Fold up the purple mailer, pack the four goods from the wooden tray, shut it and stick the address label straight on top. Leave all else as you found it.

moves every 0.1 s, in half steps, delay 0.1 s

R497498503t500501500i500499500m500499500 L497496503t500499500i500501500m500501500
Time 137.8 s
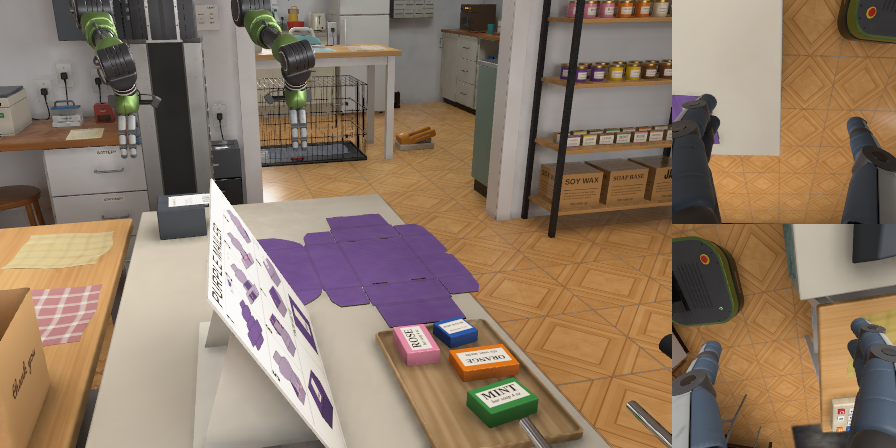C520 R364588641500600500515500401126t500425646i512574647m488574647e329505697 L472589657500600500485500599126t500575645i512426647m488426647e437505713

R496502487493494493500t500509500i500491500m500491500 L492500489492508500500t500491500i500509500m500509500
R496508462480486483500t500512500i500488500m500488500 L486508466479520501500t500488500i500512500m500512500
R491512425462472470500t500511500i500489500m500489500 L474512436462540501500t500489500i500511500m500511500
R484508392444456460500t500510499i500490499m500490499 L461510409448558501500t500489500i500511500m500511500
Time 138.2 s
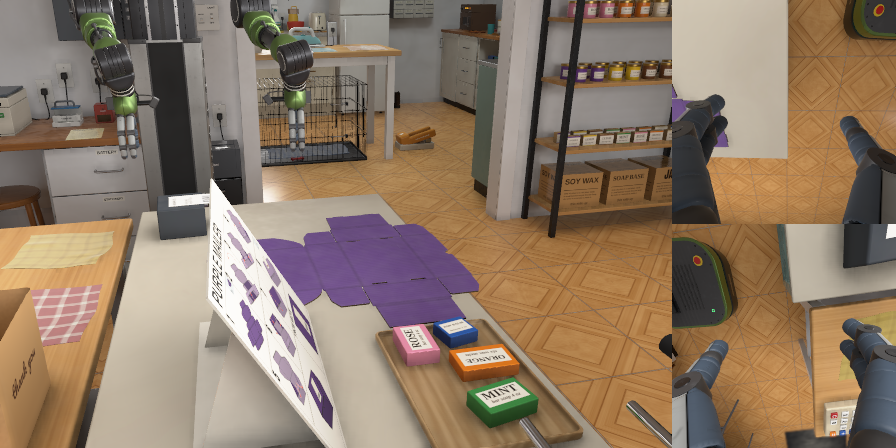C520 R365590637505600494520493402112t500435646i512564647m488564647e328506697 L471590653499600494491506599113t500566646i512436647m488436647e437506714

R471498377428440459500t500511500i500489500m500489500 L448504394439572495500t500489500i500511500m500511500
R461482372420428464500t500511500i500489500m500489500 L440492388435582491500t500489500i500511500m500511500
R450468381415422477500t500512500i500488500m500488500 L434480394435586488500t500489500i500511500m500511500
R438456392414418490500t500511500i500489500m500489500 L430468401436588484500t500489500i500511500m500511500
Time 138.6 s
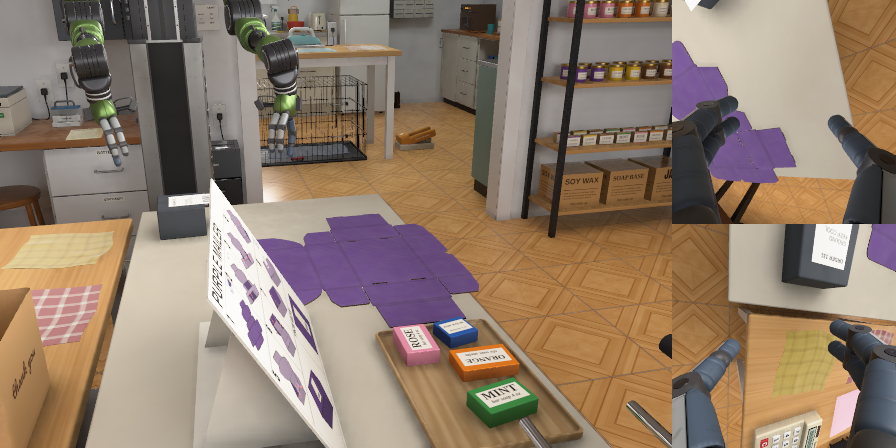C520 R361589616534587465543452424088t500447646i512552647m488552647e321511701 L463591635492593463530538588088t500553646i512448647m488448647e431511718

R430448409417416504500t500511500i500489500m500489500 L426458410438588477500t500489500i500511500m500511500
R420442425416418518500t500512500i500488500m500488500 L424450420439588470500t500489500i500512500m500512500
R411440439418420531500t500503500i500497500m500497500 L421440432441586463500t500499500i500501500m500501500
R403438453421422542500t500513498i500490499m500490499 L420430442442584459500t500491499i500507499m500507499
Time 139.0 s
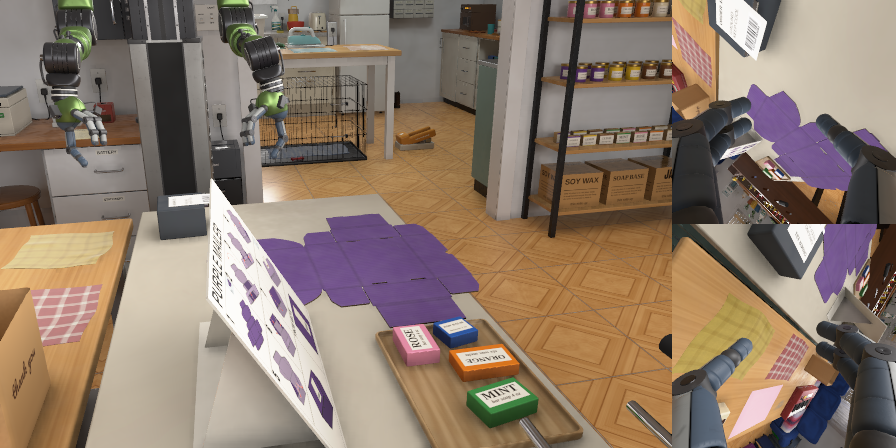C520 R350580600554567449568430480061t500460646i512539647m488539647e312517707 L451584620478578441570554546063t500541646i512461647m488461647e424517725

R396436465423426553500t500502500i500498500m500498500 L417422450442582453500t500496500i500504500m500504500
R391436475426430562500t500513498i500490499m500490499 L417416458444578449500t500491498i500507499m500507499
R410450485442448555500t500498500i500499500m500499500 L432430471454560456500t500481495i500516497m500516497
R442468493463470537500t500498500i500501500m500501500 L459454484470536473500t500494499i500504499m500504499
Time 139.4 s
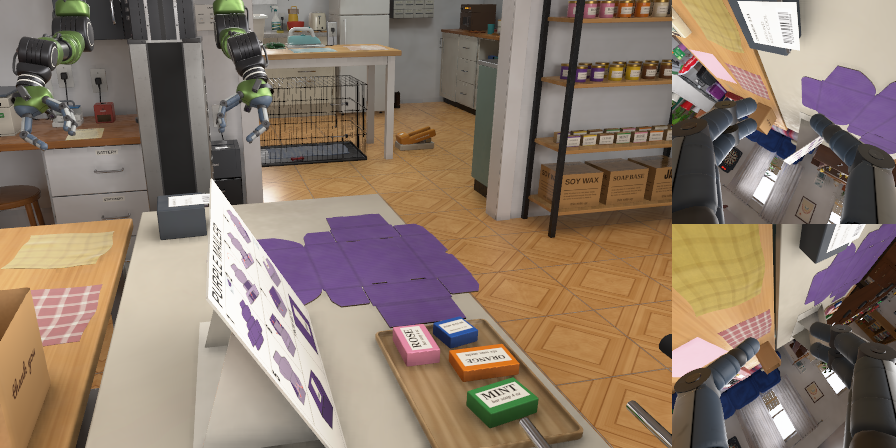C520 R334570594558561446582456538047t500468645i512532646m488532646e305522715 L437571611467565432592538492052t500534645i512466646m488466646e419522733

Rt500495501i500503500m500503500 Lt500504502i500498501m500498501
L497494500494506497500t500511503
Li500495501m500495501
L500498503
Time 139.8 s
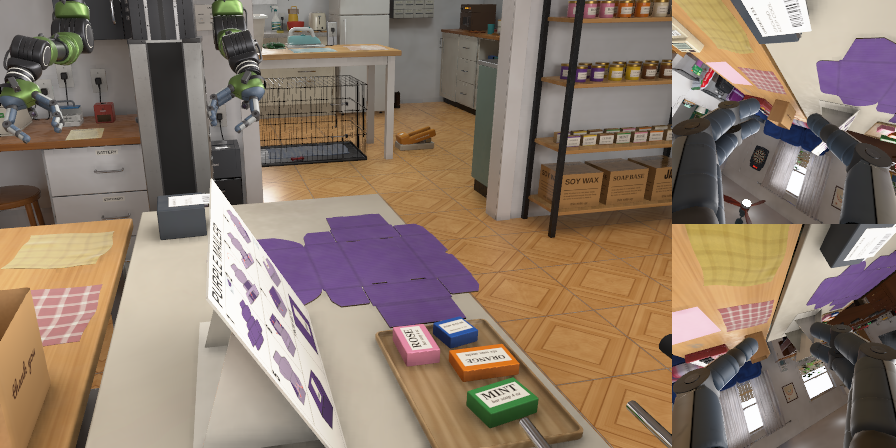C520 R329568593556562445582470549053t500464645i512534646m488534646e303524719 L434568609464562430593529479050t500534646i512467647m488467647e417524736

hold
hold
hold
R500498503 L499498504
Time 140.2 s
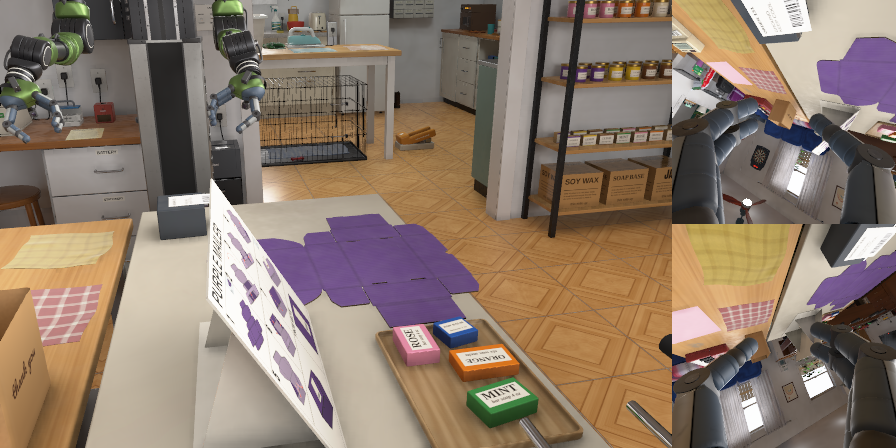C520 R329568593555562444582470549053t500464646i512534646m488534646e303524719 L433568610464562430593529478053t500536646i512466647m488466647e417524737

R500496503 L499496504
hold
hold
R499498504
hold
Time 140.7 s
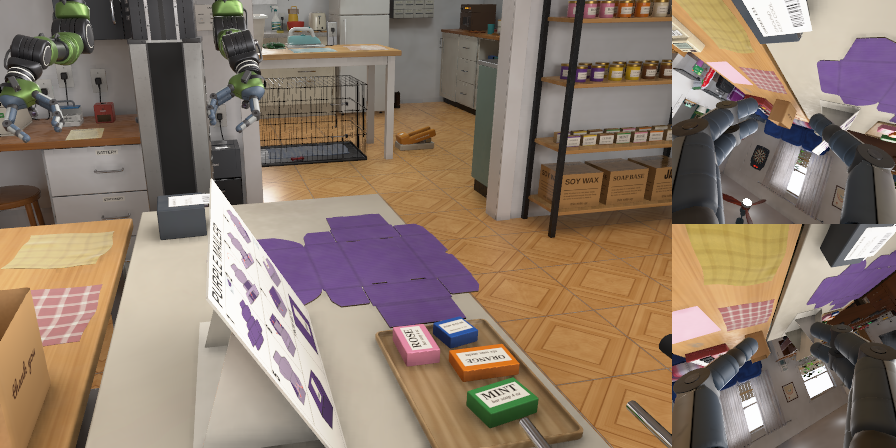C520 R329567593555562444582470549053t500464646i512534646m488534646e303524719 L433567610464562430593529478053t500536646i512466647m488466647e417524737

hold
hold
B500503499
B499507497
B499512494
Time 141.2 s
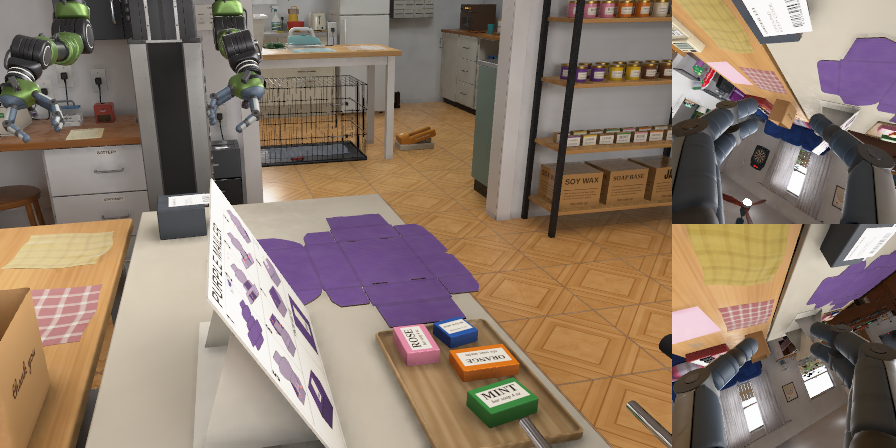C520 R329568593555562444582470549053t500464646i512534646m488534646e304524719 L433567610464562430593529478053t500536646i512466647m488466647e417524737

B498516492
B498521491
B497525489
B497529486
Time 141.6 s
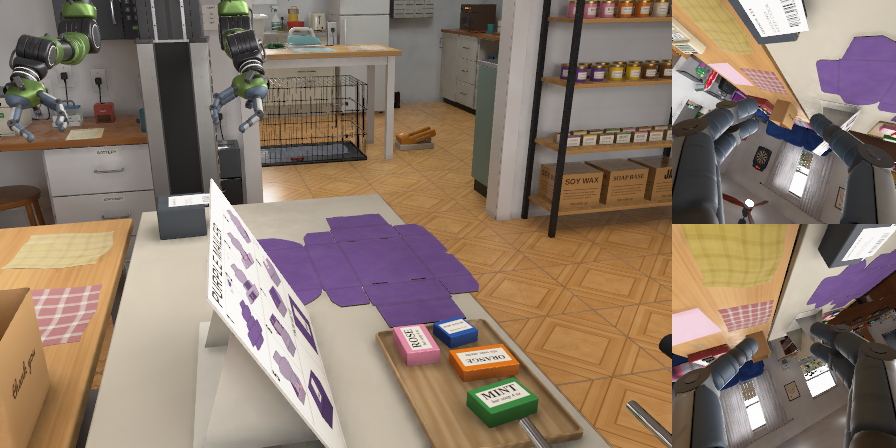C520 R331568596554562443583470547053t500464646i512534646m488534646e309524722 L436567610463562431593529476053t500536646i512466647m488466647e423524738

B497533484
B497538483
B496541481
B496545479
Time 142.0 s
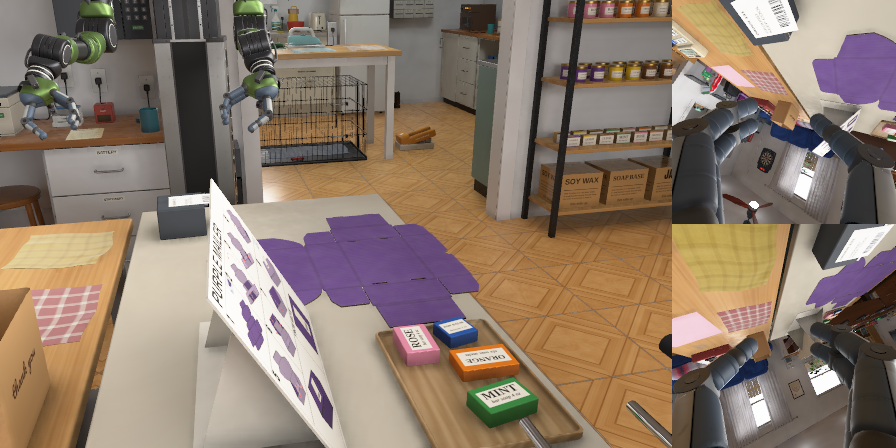C520 R336568600552562441585470543053t500464646i512534646m488534646e320524728 L442567609460562433591529472053t500536646i512466647m488466647e435524738

B496549478
B495552476
B495554475
B495557474
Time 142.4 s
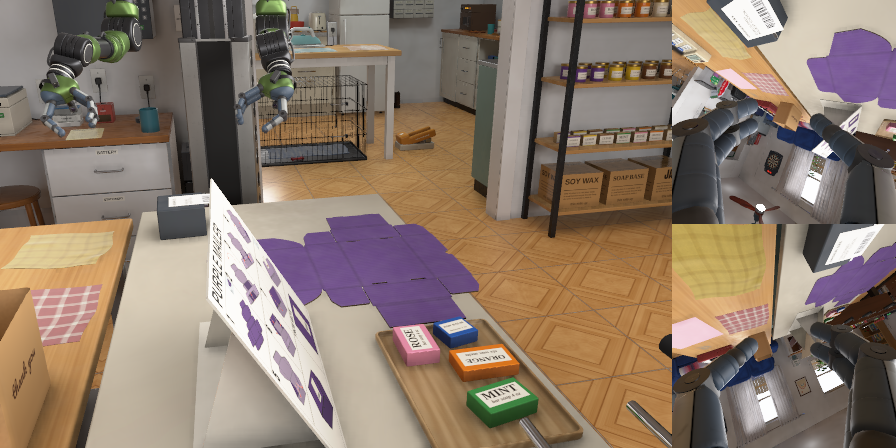C520 R345568607547562437588470537053t500464646i512534646m488534646e337524735 L451567608455562435589529466053t500536646i512466647m488466647e452524737

B495560472
B495563471
B494565470
B494566469
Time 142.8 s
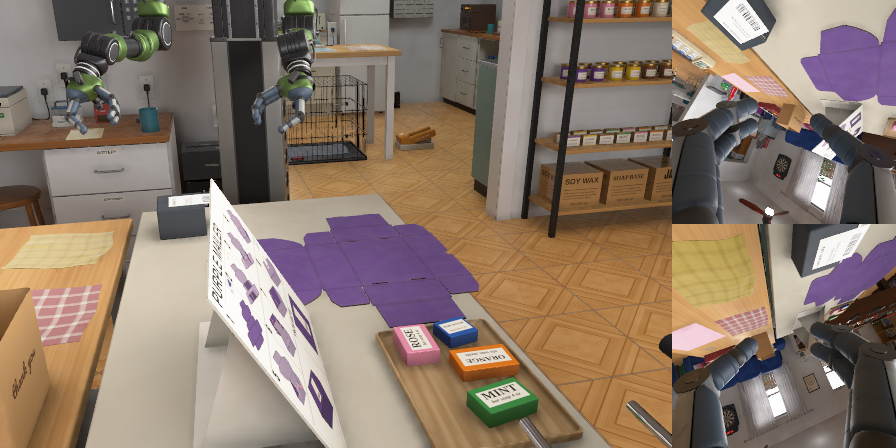C520 R356568614542562433591470529053t500464646i512534646m488534646e359524742 L461567606450562440586529458053t500536646i512466647m488466647e474524734

B494567469
B495569468
B494570468
B494570467
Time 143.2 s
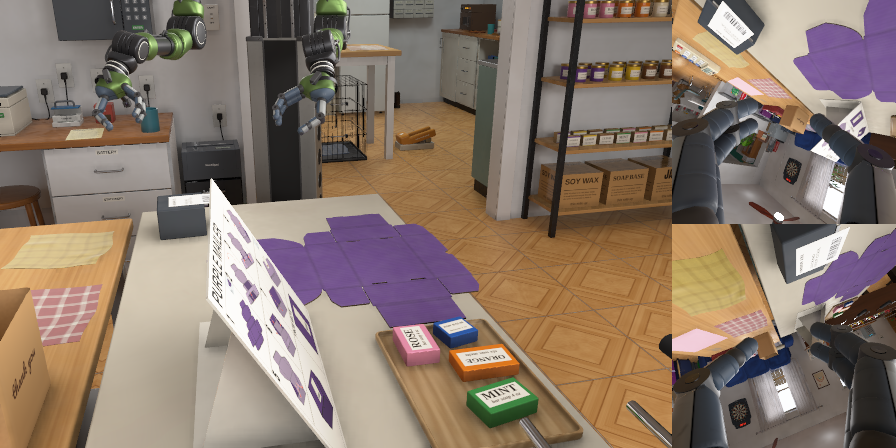C520 R369567621535562430593470521053t500464646i512534646m488534646e385524748 L473567603444562445582529450053t500536646i512466647m488466647e498524729

B494570467
B495571467
B495571468
B494570468
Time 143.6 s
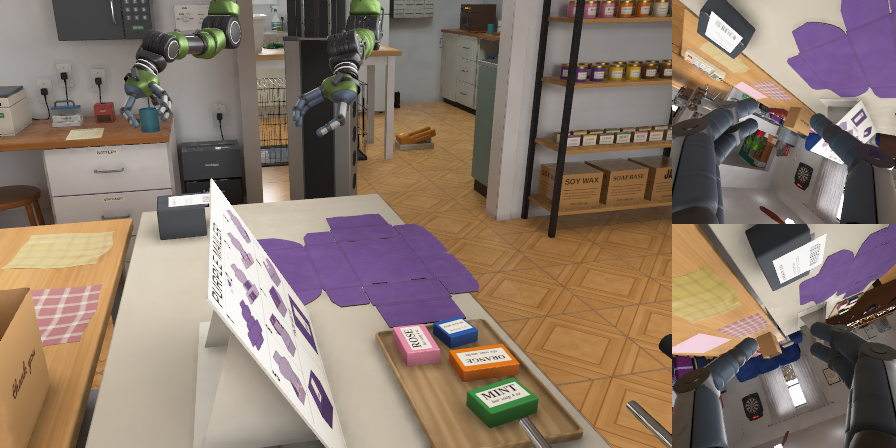C520 R383567626528562426595470511053t500464646i512534646m488534646e412524752 L485567599439562451576529442053t500536646i512466647m488466647e522524721

B494568469
B494567469
B495566469
B495564470
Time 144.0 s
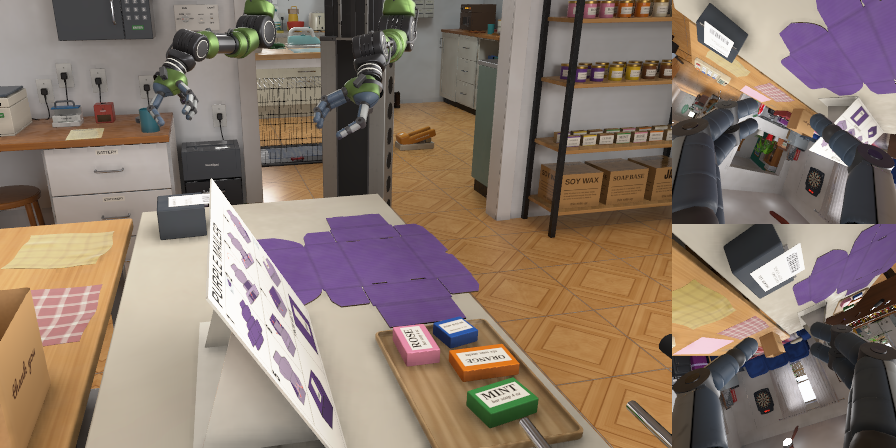C520 R398567630520562424596470502053t500464646i512534646m488534646e438524752 L497567593434562457570529435053t500536646i512466647m488466647e546524711

B495562472
B495559473
B495557473
B495554475
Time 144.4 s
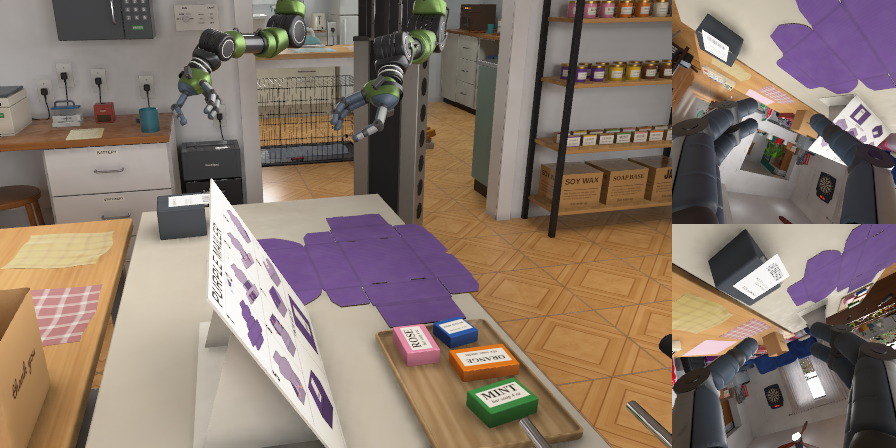C520 R411567633514562423595470493053t500464646i512534646m488534646e462524751 L507567586430562463564530429053t500536646i512466647m488466647e565524700

B495551477
B495547478
B496544479
B497541481
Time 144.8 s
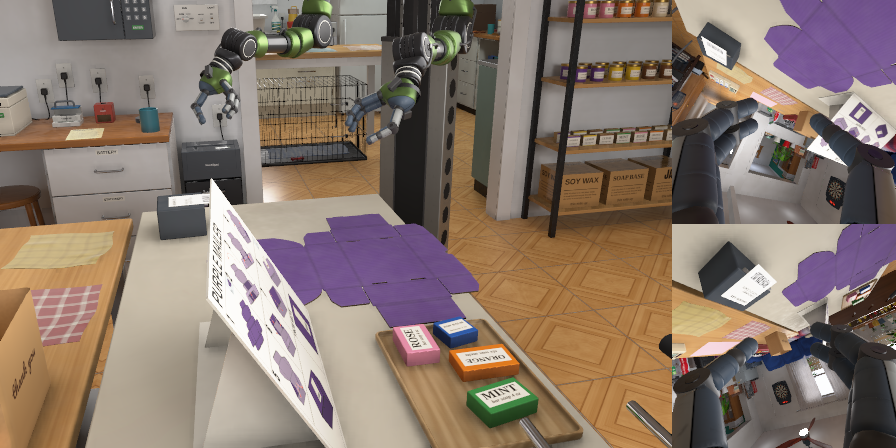C520 R423567634508562422595471486053t500464646i512534646m488534646e482524748 L514567581428562468559530425053t500536646i512466647m488466647e581524690

B497537483
B497532485
B497528487
B497524489
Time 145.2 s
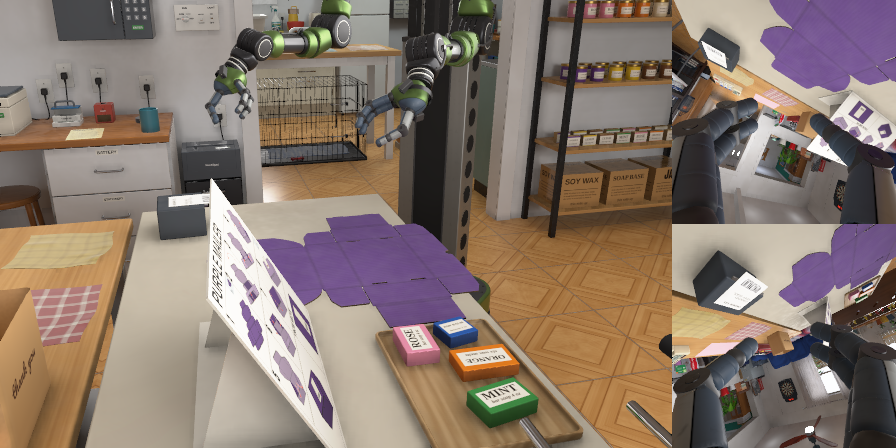C520 R431568634504562422594471481053t500464646i512534646m488534646e496524745 L519567576426562472554530422053t500536646i512466647m488466647e592524682

B498520491
L499498504 B498515493
B499510495
B499506497
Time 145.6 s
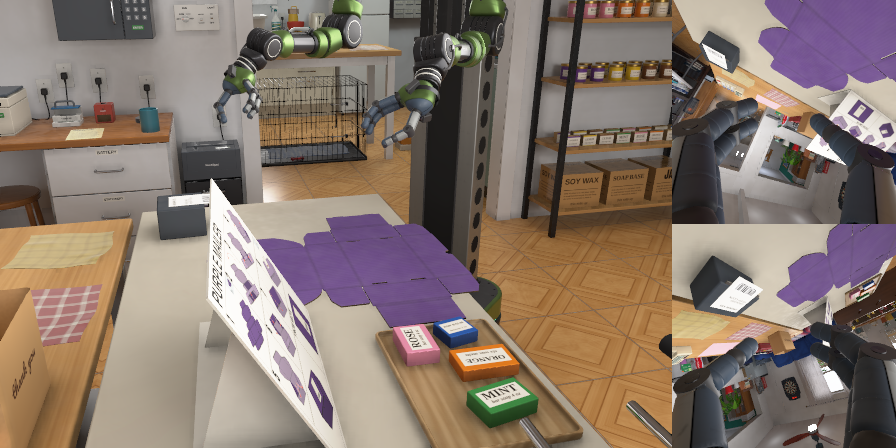C520 R435567634501562421593471478053t500464646i512534646m488534646e504524743 L522567574426562474552530420053t500536646i512466647m488466647e598524677

hold
B500504498
B501508496
B501514492
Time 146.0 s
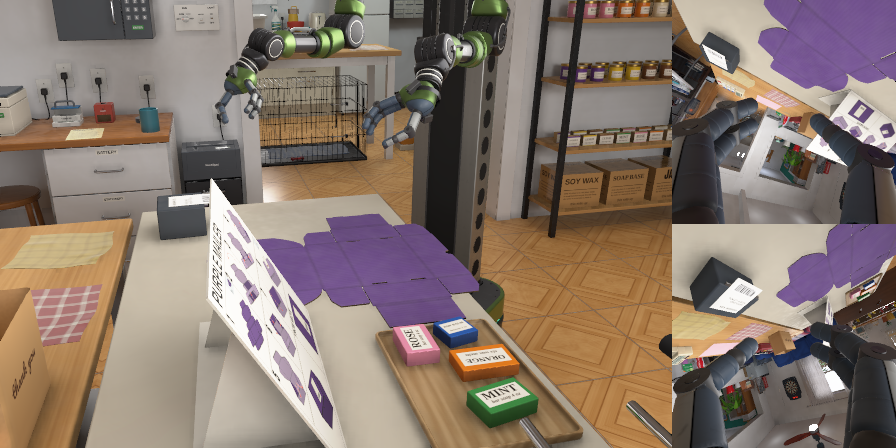C520 R436568634501562421593470478053t500464646i512534646m488534646e505524742 L522567573425562475552529420053t500536646i512466647m488466647e599524676

B501519490
B502525487
B502530484
B502534482
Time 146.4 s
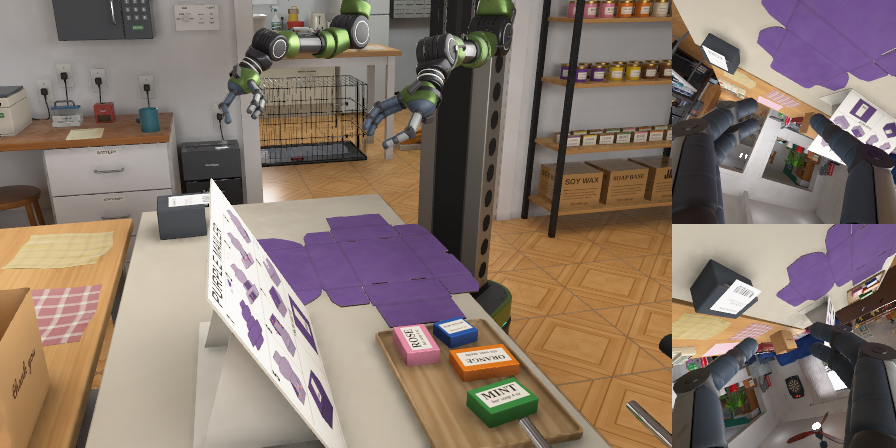C520 R438568634499562421592470475053t500464646i512534646m488534646e511524740 L523567570425562477549529418053t500536646i512466647m488466647e603524670

B503538480
B504542477
B504547475
B504550473
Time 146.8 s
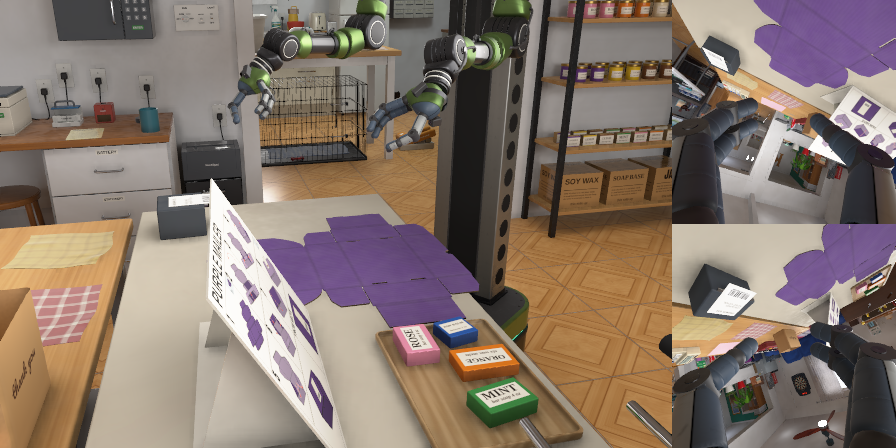C520 R444568632493562422590470468053t500464646i512534646m488534646e527524731 L524567563423562482543529415053t500536646i512466647m488466647e613524655

B504554471
B504557469
B505560468
B505562467
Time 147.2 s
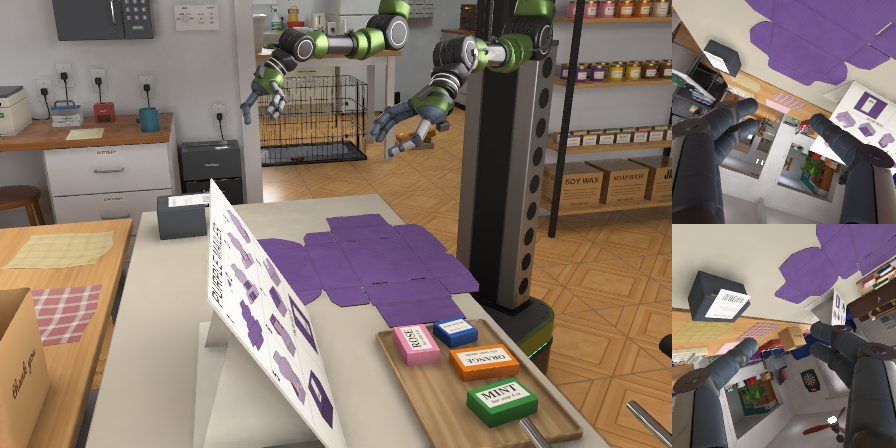C520 R451568630487562422587470461053t500464646i512534646m488534646e540524723 L525567554422562489536529412053t500536646i512466647m488466647e620524641

B506564466
B506566464
B506568464
B506569463
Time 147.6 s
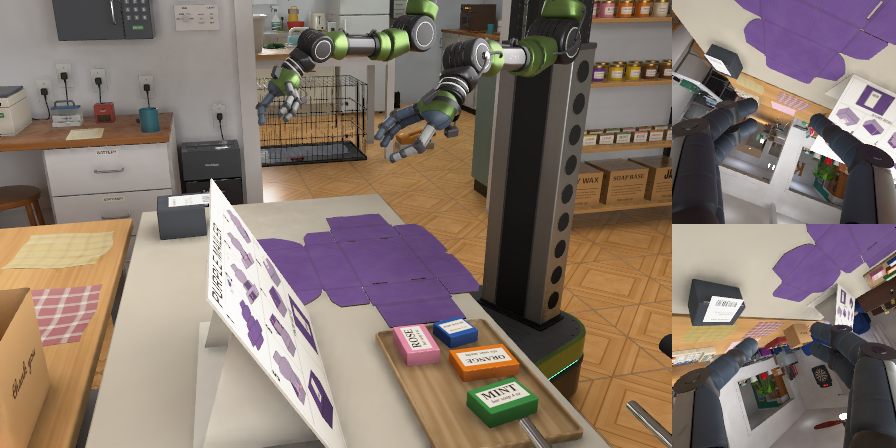C520 R460567625479562424583470452053t500464646i512534646m488534646e558524709 L526567542421562497527529408053t500536646i512466647m488466647e629524619

B506569463
B506569463
B506569463
B506568463
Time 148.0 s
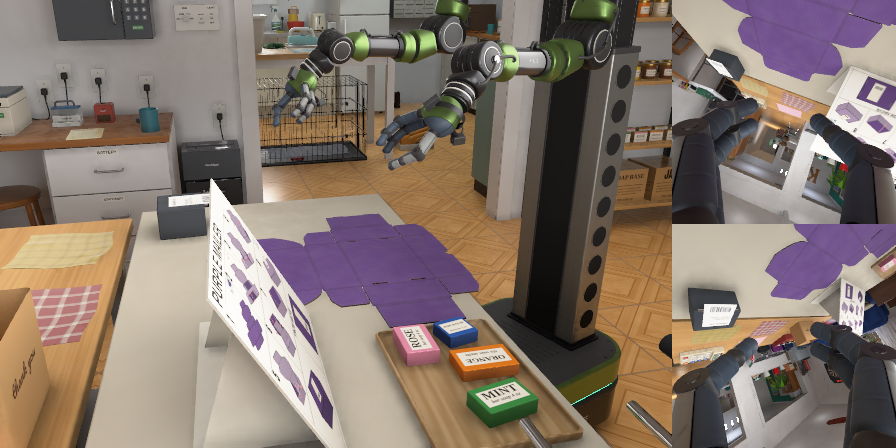C520 R470567620470562427577470443053t500464646i512534646m488534646e576524692 L525567530421562506516529406053t500536646i512466647m488466647e636524594

B506567464
B506566464
B506565465
B505563467
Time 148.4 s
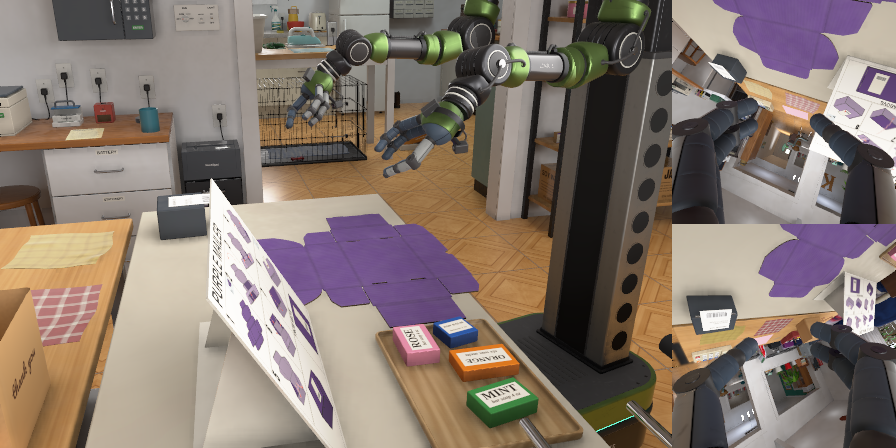C520 R478567613462562431570470435053t500464646i512534646m488534646e591524673 L523567518423562515505529405053t500536646i512466647m488466647e640524569

B505560468
B505557469
B504554471
R500500503 B504550473
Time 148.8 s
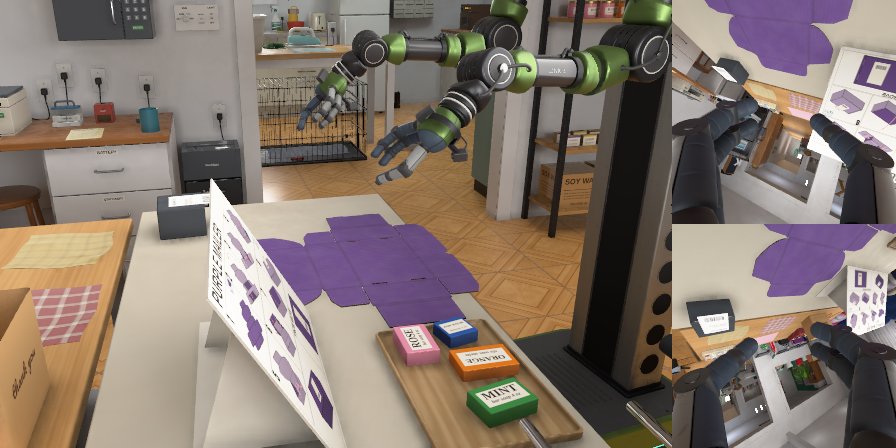C520 R484567607455562435563471428053t500464646i512534646m488534646e603524655 L520567507424562522496530405053t500536646i512466647m488466647e642524547

B504546475
B503543477
B503539479
B503534482
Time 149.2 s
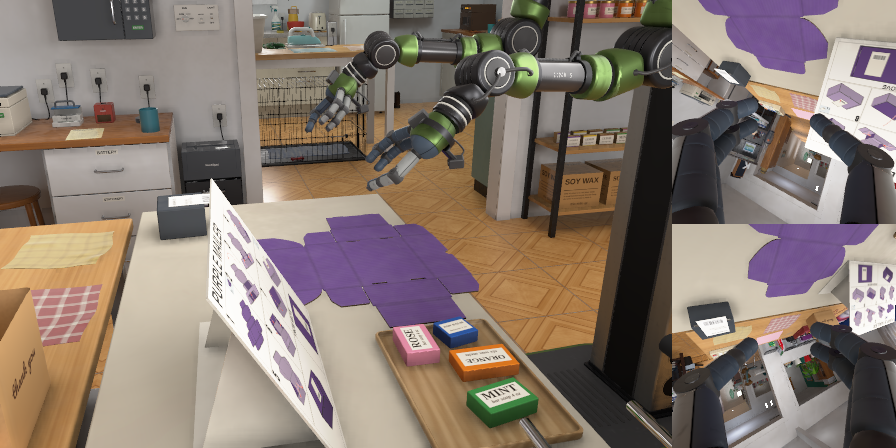C520 R489568601450562439557470423053t500464646i512534646m488534646e612524640 L516567499427562528488530405053t500536646i512466647m488466647e641524529

B502529484
B501525487
B501520490
B501514492
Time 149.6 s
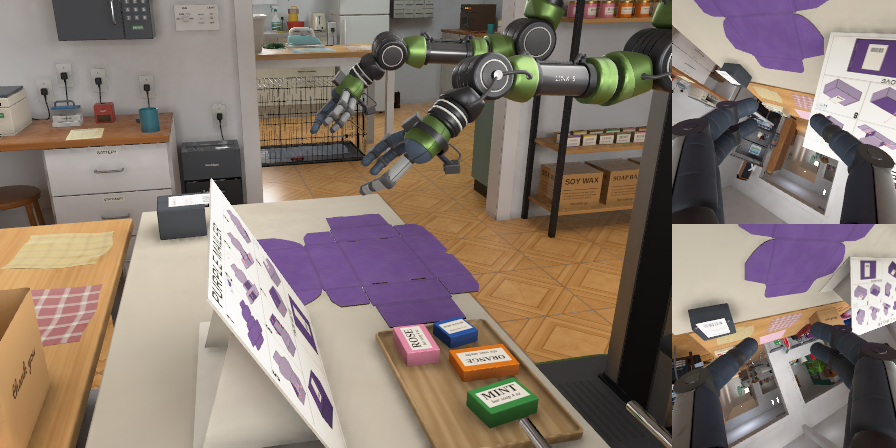C520 R492568597447562442553471421053t500464646i512534646m488534646e616524630 L514567494428562532484530406053t500536646i512466647m488466647e640524518

B501509495
hold
hold
hold
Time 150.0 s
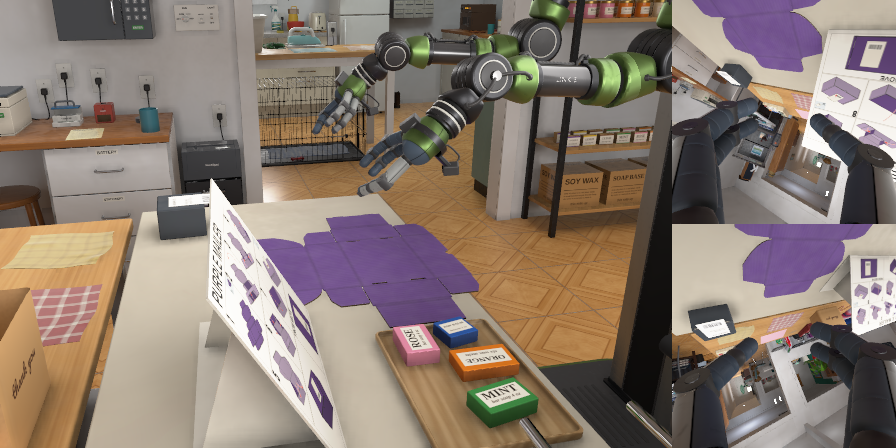C520 R493568596447562442552471420053t500464646i512534646m488534646e617524627 L513567492429562533482530406053t500536646i512466647m488466647e640524514

hold
hold
hold
hold
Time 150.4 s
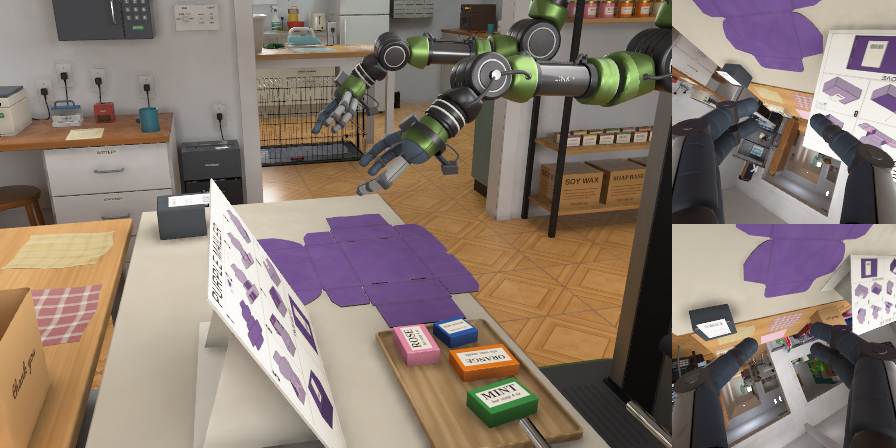C520 R492568597447562442552470420053t500464646i512534646m488534646e617524627 L513567493428562533482529406053t500536646i512466647m488466647e640524514

R503502500 L503502500
R501512501e496512499 L501512501e496512499
R501526501e496526499 L501524501e496526499
R501540501e496542499 L501540501e496542499
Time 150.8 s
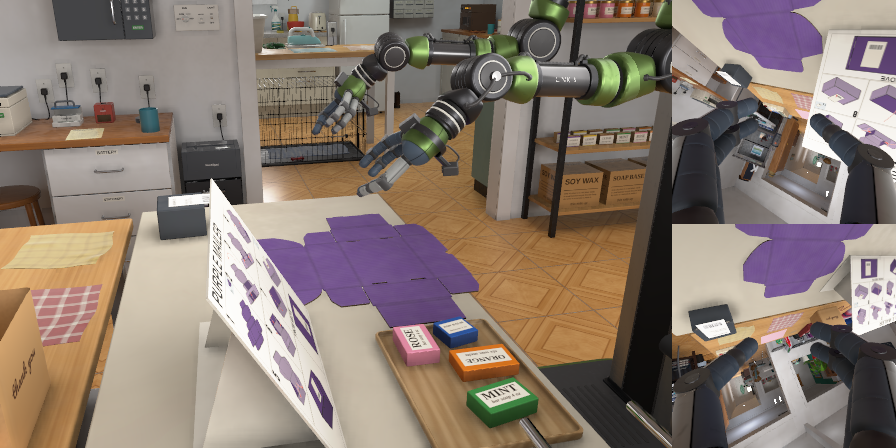C520 R492568596447562442552470420053t500464646i512534646m488534646e617524627 L513568492428562533482529406053t500536646i512466647m488466647e640524514

R501550501e496550499 L501552501e496550499
R503564500e496554499 L503564500e496554499
R503564500e496554499 L503564500e496554499
R503560500e496554499 L503560500e496554499
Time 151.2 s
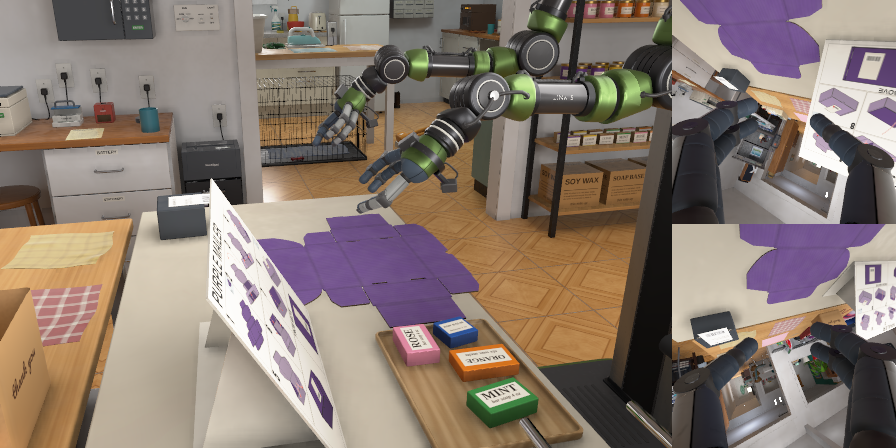C520 R492576596447562442552470420053t500464646i512534646m488534646e617532627 L513576493429562533482529406053t500536646i512466647m488466647e640532514

R503556500e496554499 L503556500e496554499
R503554500e496554499 L503554500e496554499
R503552500e496554499 L503552500e496554499
R501552501e496554499 L501552501e496554499
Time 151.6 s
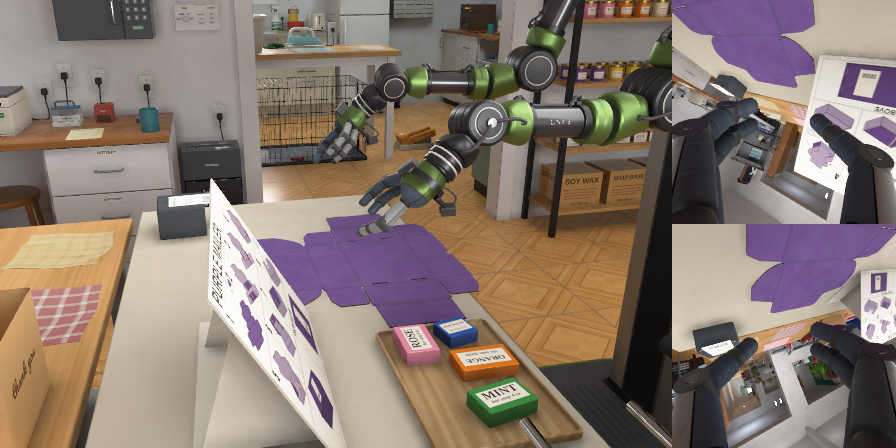C520 R492586596447562442552470420053t500464646i512534646m488534646e617541627 L513586493428562533482529406053t500536646i512466647m488466647e640541514

R501552501e496554499 L501552501e496554499
R501554501e496554499 L501554501e496554499
R503554500e496554499 L503554500e496554499
R503552500e497554500 L503552500e496554499
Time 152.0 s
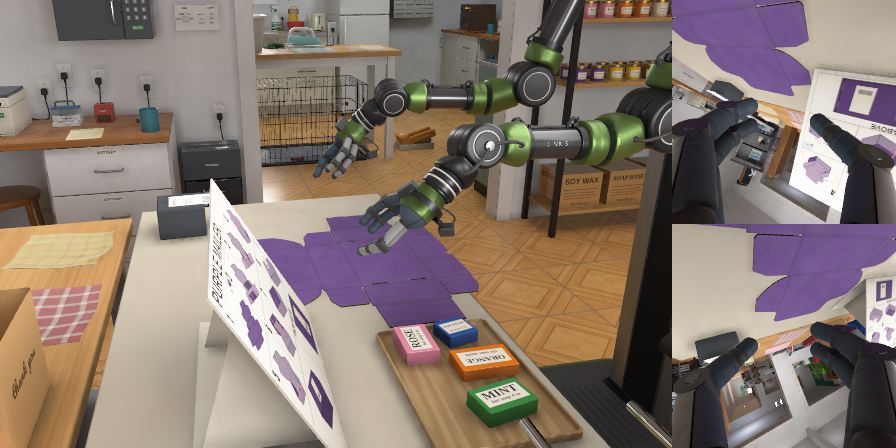C520 R492595596447562442552470420053t500464646i512534646m488534646e617550627 L513595493428562533482529406053t500536646i512466647m488466647e640550514

R503552500e496554499 L503552500e496554499
R501552501e496554499 L503552500e496554499
R501554501e496554499 L501552501e496554499
R501554501e496554499 L501554501e496554499
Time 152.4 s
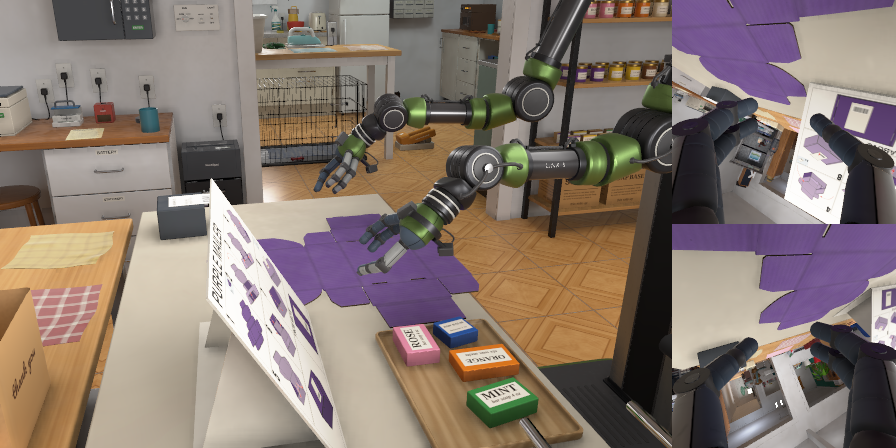C520 R492606596447562442552470420053t500464646i512534646m488534646e617561627 L513605493429562533482529406053t500536646i512466647m488466647e640561514

R503550500e497554500 L501550501e496554499
R503540500e497554500 L501540499e497554500
R503528500e497540500 L501526499e497540500
L503514500
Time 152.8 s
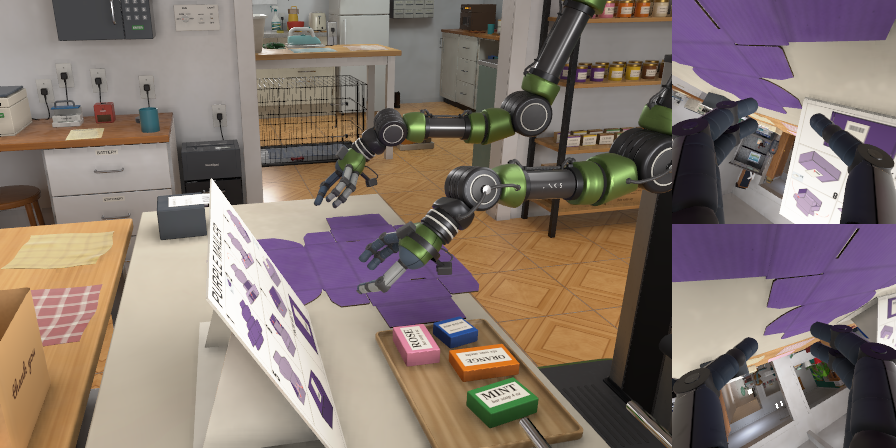C520 R493613596447562442552470420053t500464646i512534646m488534646e617568627 L513613493429562533482529406053t500536646i512466647m488466647e640568514

L501504501
hold
hold
hold
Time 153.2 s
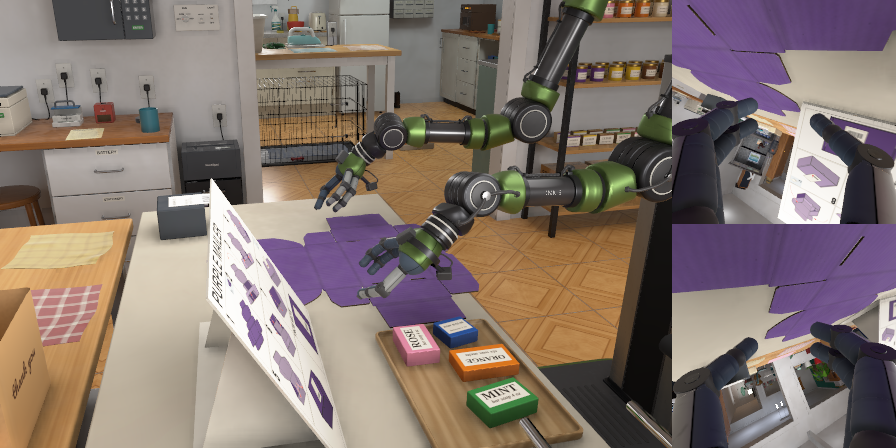C520 R493615596447562442552470420053t500464646i512534646m488534646e617571627 L513614493428562533482529406053t500536646i512466647m488466647e640571514

hold
R510528510500496500500 L521528510500498500500
R518556518499494501500 L539556520500494500500
R523568520 L545568523
R524556516 L542560520
